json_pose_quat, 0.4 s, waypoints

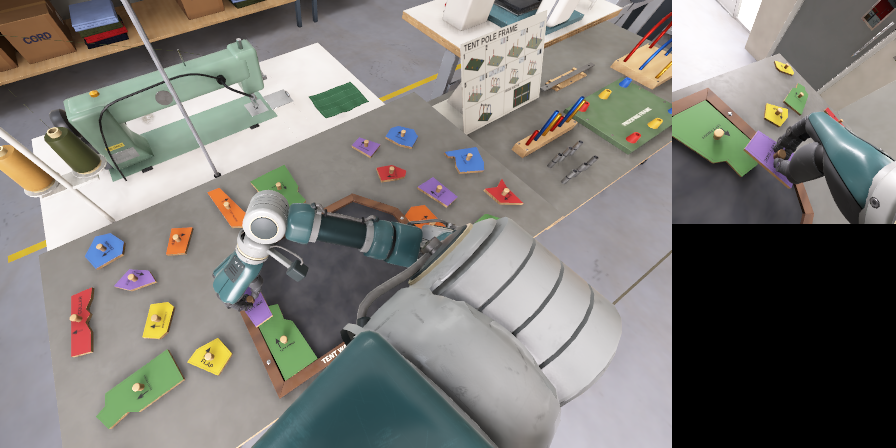R 356 -45 84, 0 0 -100, 3 100 0, 3, tips 14 35 124, 24 55 126, 6 51 124, -10 43 56, -22 42 51. Base. Head -44 59. Camera 101 -51 697, 36 -35 -86, -70 -72 0
{"arm": {"position": [0.356, -0.045, 0.084], "rotation": [0.000, -0.014, -1.000, -0.001], "gripper": 0.003, "thumb": [0.014, 0.035, 0.124], "index": [0.024, 0.055, 0.126], "middle": [0.006, 0.051, 0.124], "ring": [-0.010, 0.043, 0.056], "little": [-0.022, 0.042, 0.051]}, "base": [0.000, 0.000, 0.000], "head": [-0.773, 1.034]}

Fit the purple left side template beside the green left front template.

{"arm": {"position": [0.266, -0.087, 0.078], "rotation": [0.003, -0.021, -1.000, 0.001], "gripper": 0.000, "thumb": [0.018, 0.046, 0.121], "index": [0.022, 0.044, 0.122], "middle": [0.007, 0.051, 0.124], "ring": [-0.010, 0.044, 0.056], "little": [-0.021, 0.042, 0.052]}}
